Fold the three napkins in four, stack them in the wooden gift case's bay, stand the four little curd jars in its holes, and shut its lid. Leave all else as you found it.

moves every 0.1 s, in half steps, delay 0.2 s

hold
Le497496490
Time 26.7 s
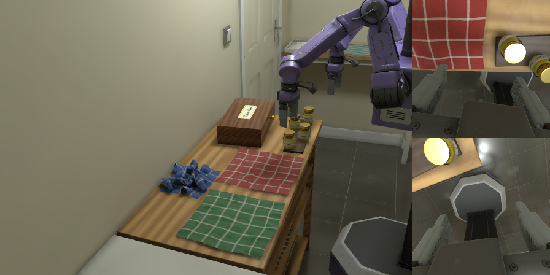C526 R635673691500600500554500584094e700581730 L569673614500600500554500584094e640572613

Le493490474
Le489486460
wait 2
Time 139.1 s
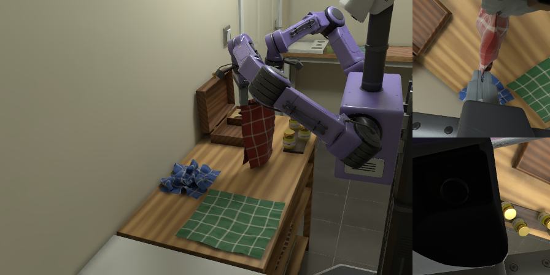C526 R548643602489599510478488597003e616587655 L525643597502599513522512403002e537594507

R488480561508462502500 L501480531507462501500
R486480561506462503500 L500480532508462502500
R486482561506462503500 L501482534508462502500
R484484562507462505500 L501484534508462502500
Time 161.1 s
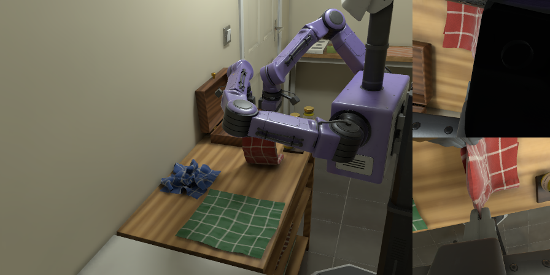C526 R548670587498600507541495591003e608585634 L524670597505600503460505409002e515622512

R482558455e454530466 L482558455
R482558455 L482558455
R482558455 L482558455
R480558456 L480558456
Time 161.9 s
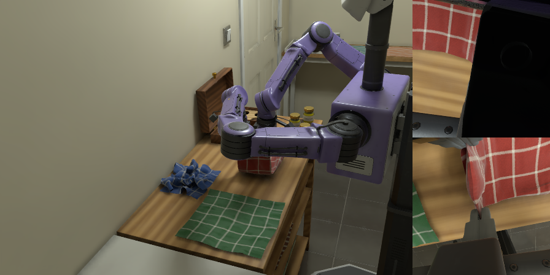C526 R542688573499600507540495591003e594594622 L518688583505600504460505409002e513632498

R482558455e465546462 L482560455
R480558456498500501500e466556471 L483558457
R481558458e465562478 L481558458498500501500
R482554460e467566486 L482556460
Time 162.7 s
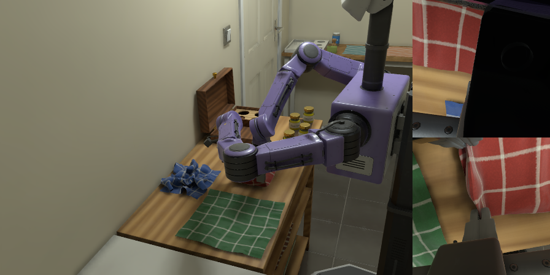C526 R535707559498600506540495591003e582612612 L512708569505600503460504408002e515642485

hold
hold
hold
hold
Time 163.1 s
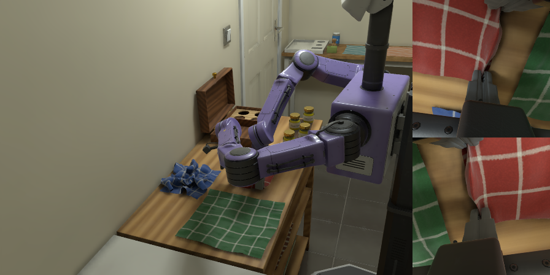C526 R534711556498600505540497591003e581616612 L511711567504600502460504408002e515643483

hold
hold
hold
hold
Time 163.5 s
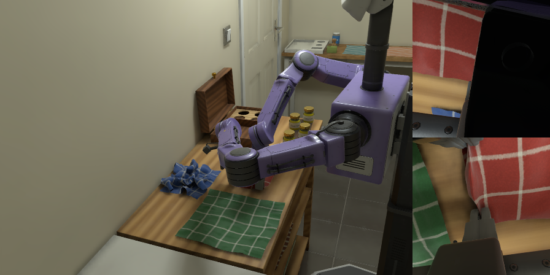C526 R534711556498600505540497591003e581616612 L511711567504600502460504408002e515643483

hold
hold
hold
R498500497500500500510 L498500497500500500507
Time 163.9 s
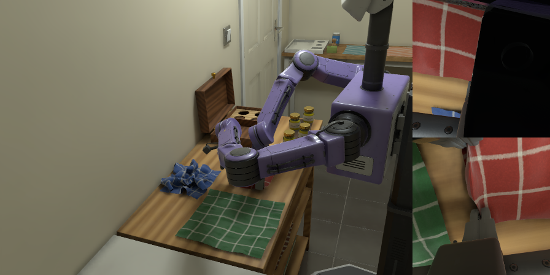C526 R534711556498600505540497591003e581616612 L511711567504600502460504408002e515643483

R496500493500500500515e496512500 L497500490500500500515
R496500489e494520501 L495500487
R495500487500500500509e494524506 L495500487500500500509
R495498487e494522501 L495500487
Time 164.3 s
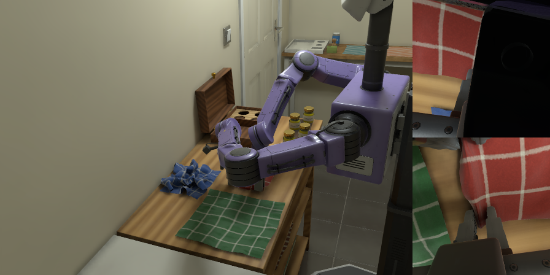C526 R534711556498600505540496591018e580616612 L511711567504600502460504408017e515643483

R495500487500500500509e496520500 L496500489500500500509
R493500488e495522498 L495500487
R495500487e496522500 L495500487
hold
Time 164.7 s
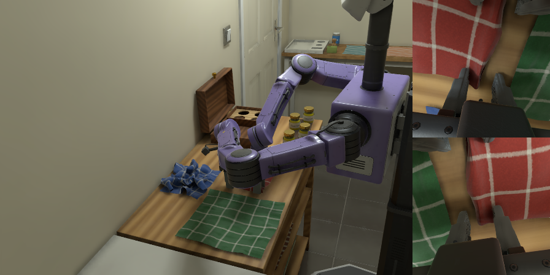C526 R533711554498600505540496591036e579620612 L510711564504600502460504408035e516643481

R497500495
hold
hold
hold
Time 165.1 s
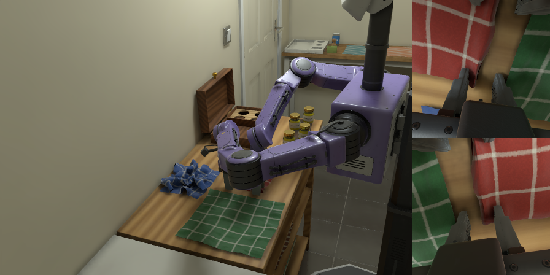C526 R532711552498600505540496591036e579623612 L509711563504600502460504408035e516643479

hold
hold
hold
hold
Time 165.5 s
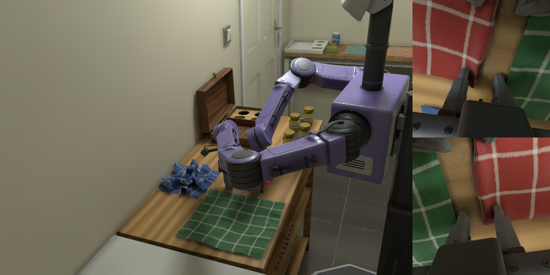C526 R532711552498600505540496591036e579623612 L509711563504600502460504408035e516643479

hold
hold
hold
hold
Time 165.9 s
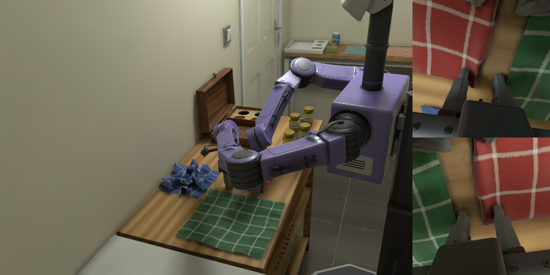C526 R532711552498600505540496591036e579623612 L509711563504600502460504408035e516643479

hold
R500486500 L500486500
R501470502 L500470500
R503448505500498500500 L500452500500498500500
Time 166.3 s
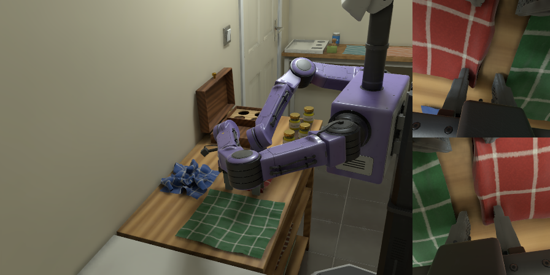C526 R532711552498600505540496591036e579623612 L509711563504600502460504408035e516643479

R509436511500492500500 L501440497500494500500
R517438527499480498500e515466544 L503442494498486501500
R525448545499468498500e518474565 L506450490498478501503
R530466559496460497500e520484578 L508464489497472502500
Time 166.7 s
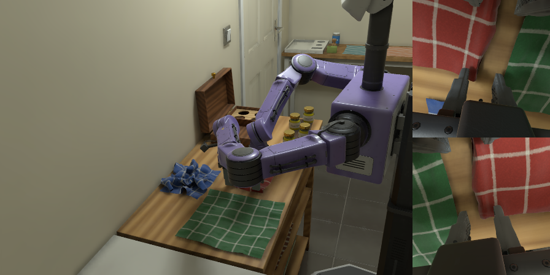C526 R533703553498600505538497592036e581617615 L509704563504600502462504408035e516639478

R534480566496456497503e523494583 L508476489497470502500
R535490567498454497500e525500582 L508484489497470504500
R535492567498452497500e527506581 L507490487499470503500
R535494567499452498500e529508578 L508492486499468503500
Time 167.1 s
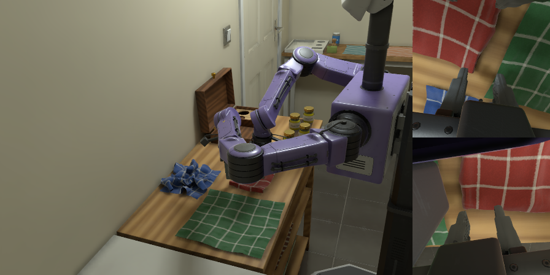C526 R537698562498600503518498598039e584615628 L510698561503600501475502403038e517636476

R535496567499452498500e533508576 L511494487498464501500
R534496566499454498500e535508572 L515494490497460502500
R533496564498454497500e535512567 L519496489497458502500
R531498560498454497500e536516565 L525498491498456501500
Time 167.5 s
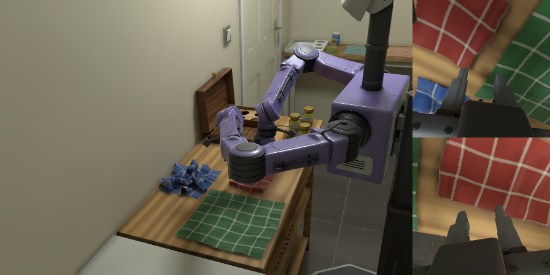C526 R543697572498600501492499600039e589616640 L511697559501600501493501400038e518635475

R530500559499454498500e535520559 L526500493498454501500
R528502555501454497500e535518556 L529502495498454501500
R526502554502454499500e534520550 L532502496498454501500
R525504553500454500500 L533502498500454500500
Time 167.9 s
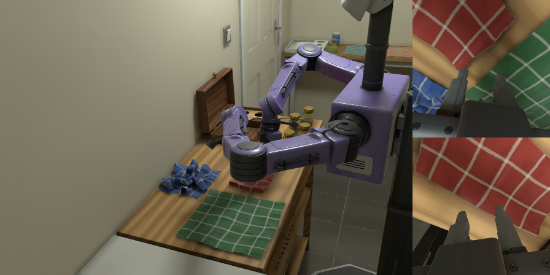C526 R547696581499600500470500595039e593618648 L514696558500600501514501401038e518634474

R524504551500454500500 L536504498500452500500
R521506546500456500500 L537504500500452500500e499498503
R519506542502458499500 L538504502500452500500
R517506539502460499500 L539506501500454500500
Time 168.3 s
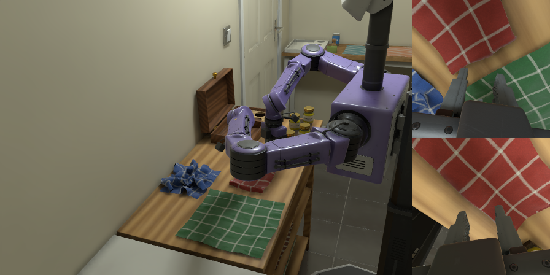C526 R552697590499600499445500583039e601622657 L520697557500600500542500409038e518632474

R516506537502462499500 L539506501500454500500
R517506534500464500500e530522529 L539506501500454500500
R517506534500464500500 L540506503500452500500
R517506534500466500500 L540506503500452500500
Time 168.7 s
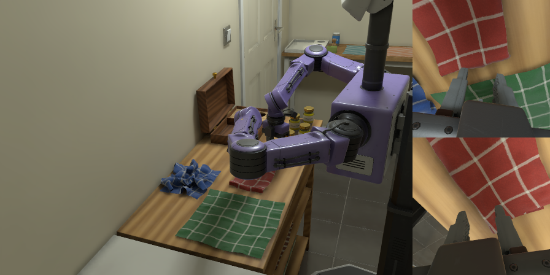C526 R554698596500600500428500569039e605624662 L526698557499600500563500423038e518632474

R515506535500466500500 L540506503500454500500
R514506533500468500500 L538504502500456500500
R512506530500470500500 L535506501499460498500e496498514
R511504524502474499500 L528504501499466498500
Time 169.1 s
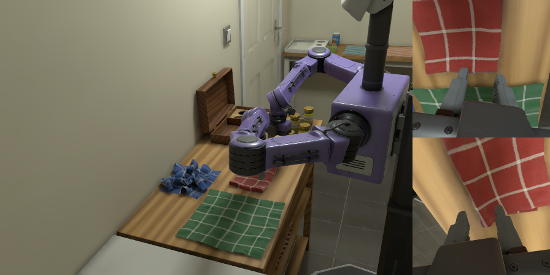C526 R557699602500600499416500554039e610627666 L532699558499600500581501441038e517630476

R508504518502480499500 L522504502500474500500
R506502510 L513502499500484500500
R503500505500494500500
hold
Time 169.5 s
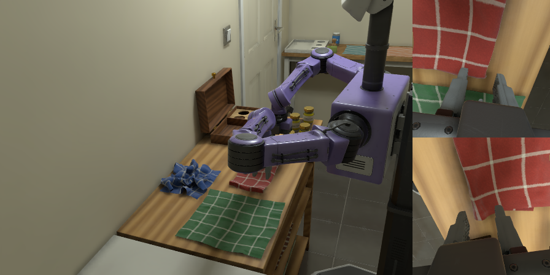C526 R559700605500600500409500542039e613629668 L537699558500600500590500457038e517630478

hold
R500500500
hold
hold
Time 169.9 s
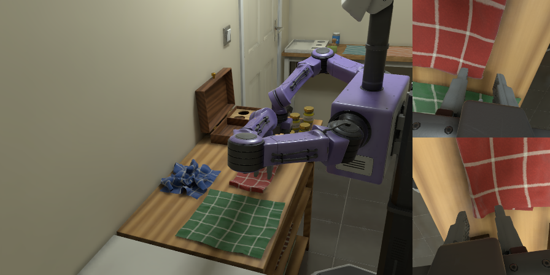C526 R559699606500600500409500541039e613629668 L537700558500600500591500459038e517630478

hold
hold
hold
hold
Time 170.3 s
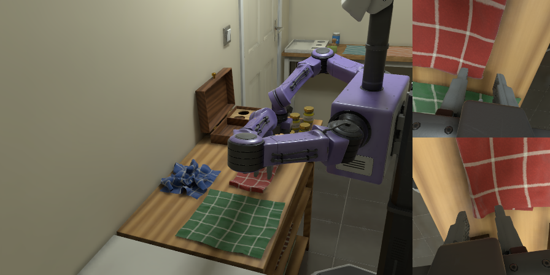C526 R559700606500600500409500541039e613629668 L537700558500600500591500459038e517630478

hold
hold
hold
hold
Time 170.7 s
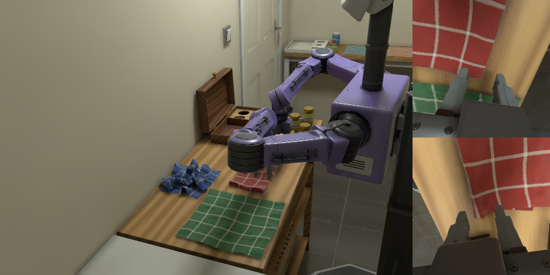C526 R559700606500600500409500541039e613629668 L537700558500600500591500459038e517630478

hold
hold
R499510498 L502508503
R498520497e496516500 L501518506500500500495
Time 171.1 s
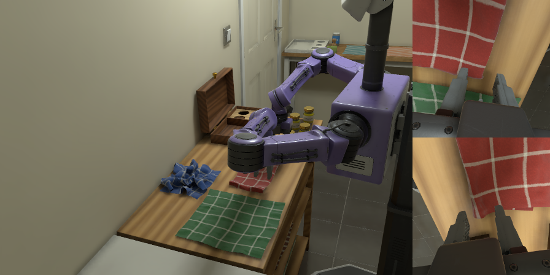C526 R559700606500600500409500541039e613629668 L537700558500600500591500459038e517630478

R497532495e493524499 L502530508
R496538493e488524495 L501538511502498499493
R496542493e488526495 L503544510
R496544493e487524493 L501544511
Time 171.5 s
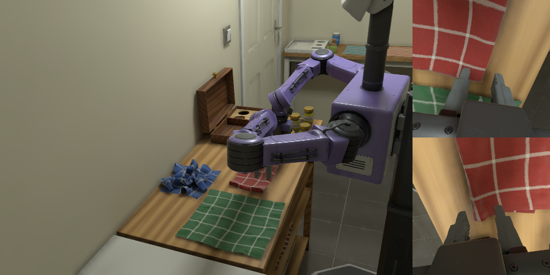C526 R559703605500600500409500541039e612632668 L537702558500600500591500459030e516631480

R496540493e491526496 L503540510
R497534495 L502534508
R498524497 L503522505
R499512498 L502512503500500500497
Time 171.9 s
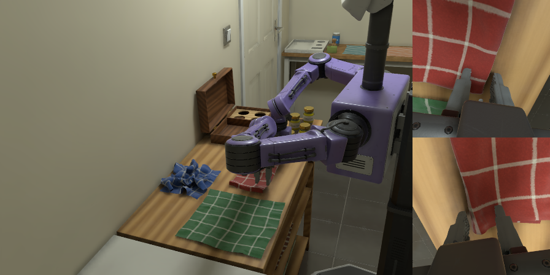C526 R558709604500600500409500541039e611634667 L538708560500600500592500460030e515633481

L501504502
hold
hold
hold
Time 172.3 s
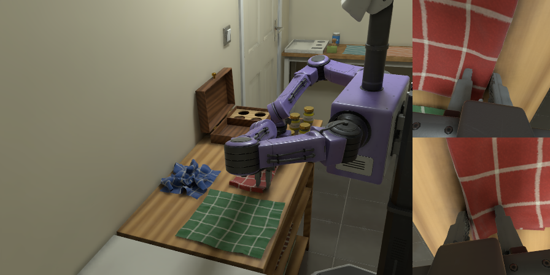C526 R558712604500600500409500541039e610636667 L538711561500600500592500460027e515635483

hold
hold
R500500500 L500500500
R500502500 L500504500
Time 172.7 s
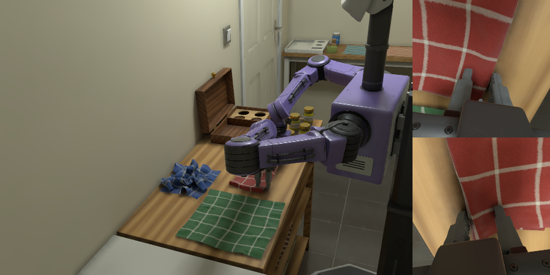C526 R558712604500600500409500541039e610636667 L538711561500600500592500460027e515635483

R500504500
R500506500 L500506500
R502506499500500500496 L500506500500500500497
R502506499 L500506500
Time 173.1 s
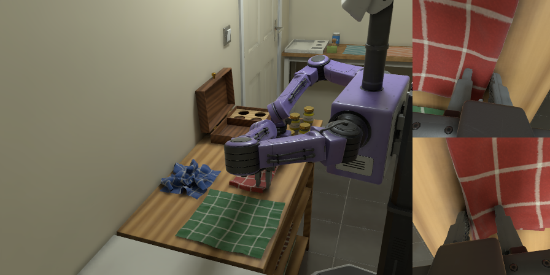C526 R558712604500600500409500541039e610637667 L538712561500600500592500460027e515635483

R503506498500500500495 L500506500500500500496
R505506497 L500506500
R507506496500500500496 L500506500500500500497
R507508496 L500508500
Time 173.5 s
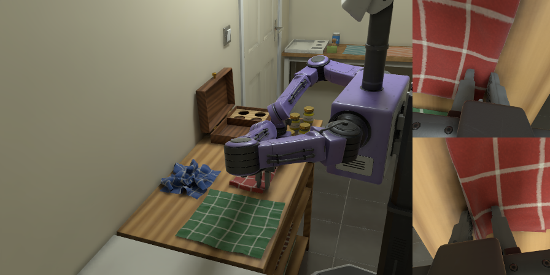C526 R558713604500600500409500541030e610637666 L538713561500600500592500460021e515636483

R508506498500500500496 L500508500500500500497
L500506500
R506506499499500498495 L500504500499500498496
R506506499
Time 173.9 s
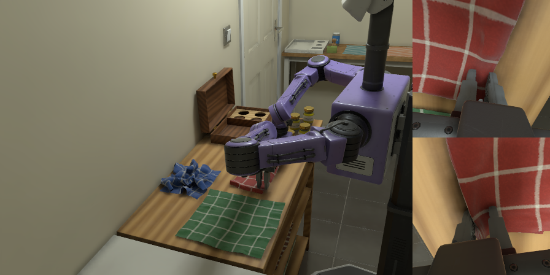C526 R559713603499600500409499541023e610637667 L538713561500600501592501460017e515635483

R508504498499500498495 L500506500499500498496
hold
R508506498499500498495 L500504500500500500497
hold
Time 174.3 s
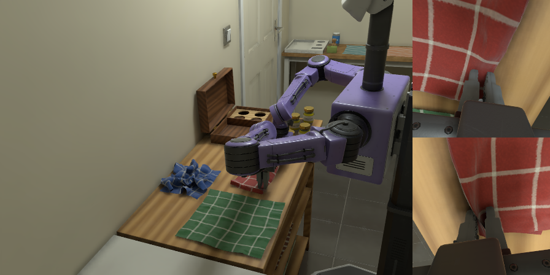C526 R560713603499600500409499540015e610637667 L538713561500600500592500460011e515635483

R506504499499500498497 L499504498500500500497
R508504498
R506506499500500500497 L499506498500500500506
R506506499
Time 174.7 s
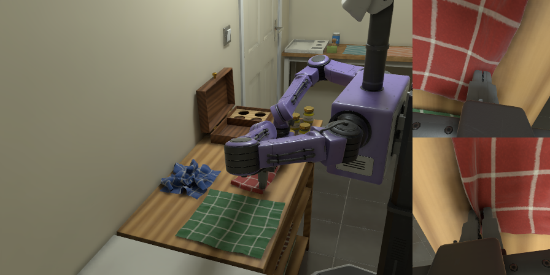C526 R561713602500600500408500540008e610636667 L538713561500600500592500460000e515635483

R506504499 L500504500499500498495
R506504499
R506506499 L498504501
hold
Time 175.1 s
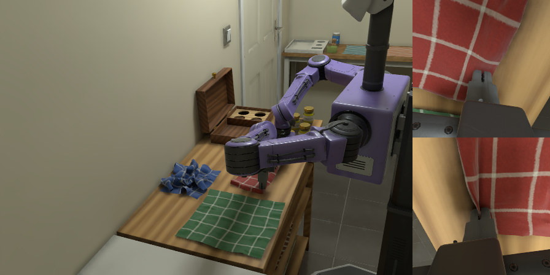C526 R561713602499600500408499540003e611636667 L538713561500600500592500460000e515635483

hold
hold
hold
R502500499503500505500 L500494500
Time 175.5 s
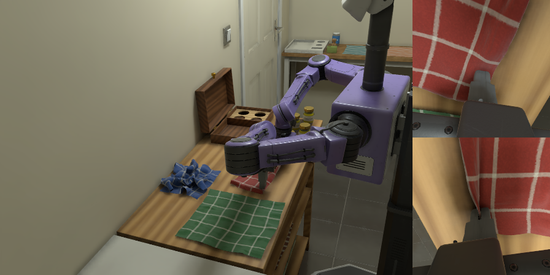C526 R562713602499600500408499540003e611636667 L538713561500600500592500460000e515635483

R503494501506502515500 L500482500500502500510
R504490500509502520500 L500470500500502500508
R504488500511500524500 L500460500501500502508
R505490497512500525500 L500458500
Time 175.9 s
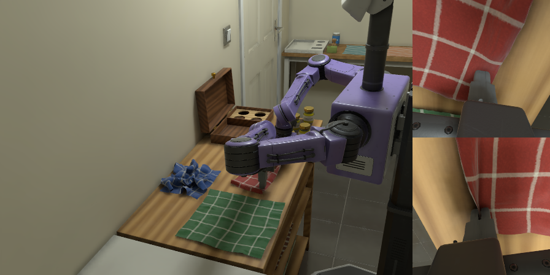C526 R562713602495600502409495540003e611635667 L538712561501600500592499460010e515634483

R505494497512500525500 L499460498500500500513
R505496497510500526500e503498501 L499462498
R505498497509500525500 L500464500e503486496
R503498498507500517500 L500472500
